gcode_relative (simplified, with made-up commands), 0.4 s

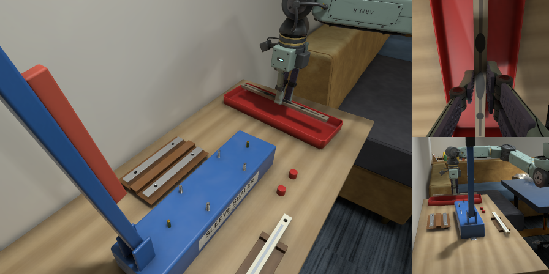R 747 -177 66, 0 0 -100, 6 -100 0, 15. Base. Camera 394 417 461, 58 -51 -63, -67 -74 -2

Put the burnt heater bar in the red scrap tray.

G91 G1 X0.3 Y0.5 Z-6.3 A0.0 B-0.1 C-0.4 S7.7
